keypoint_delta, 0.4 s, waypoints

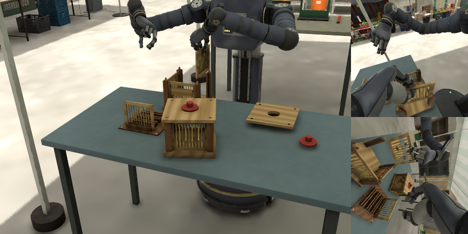R -160 460 1697, -26 77 -58, 90 -3 -44, 24, tips 15 27 124, 24 66 126, 7 66 125, -10 40 66, -21 39 59. L 101 483 1687, 18 89 41, 92 -1 -38, 2, tips 15 -37 125, 25 -53 126, 6 -55 125, -10 -42 58, -22 -41 53. Base. Camera 783, -2 44 90, 100 5 0

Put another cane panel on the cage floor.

R500500501504501497496501501t499500500i500500500m500500500r500501499l500500500 L504498497489499507496499501t501491498i499504499m500503499r500501501l500500500 B500500499
